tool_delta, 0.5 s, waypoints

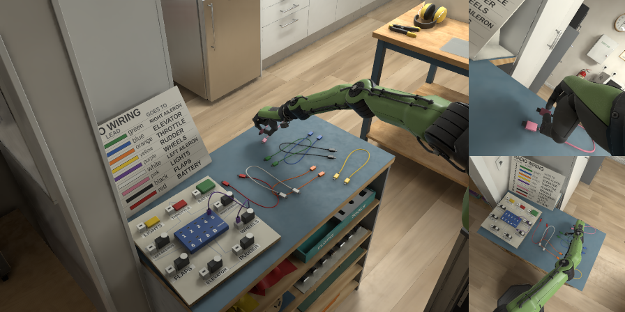R 61 1030 1320, -23 96 13, -73 -26 63, 2, tips 16 33 107, 19 57 107, 6 44 64, -10 42 57. Base. Camera 1941, -3 66 75, 100 4 0

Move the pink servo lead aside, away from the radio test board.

R537501523494531526498t500503498i500496499m500500500r500499500 B500500500
